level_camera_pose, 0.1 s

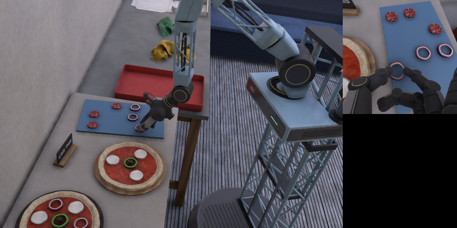R 1 1101 1292, -54 83 13, 25 1 97, 23, tips 0 -28 176, 30 128 154, 0 18 180, -30 -25 119. Camera 1162, 7 62 78, 99 -12 0
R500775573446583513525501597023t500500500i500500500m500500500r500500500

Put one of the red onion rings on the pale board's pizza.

R500772571446583514525500597008t500504499i500501499m500496499
